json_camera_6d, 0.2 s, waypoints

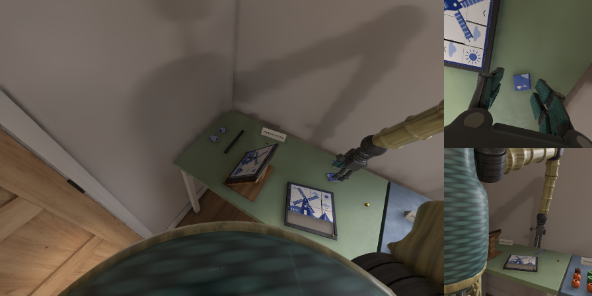R 584 117 920, -8 55 83, 35 -77 54, 63. Camera 883, 0 -64 -77
{"arm": {"position": [0.584, 0.117, 0.920], "rotation": [-0.934, -0.332, 0.128, 0.347, -0.765, 0.542], "gripper": 0.063}}

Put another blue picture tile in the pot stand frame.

{"arm": {"position": [0.618, 0.082, 0.953], "rotation": [-0.917, -0.391, 0.082, 0.367, -0.743, 0.560], "gripper": 0.063}}
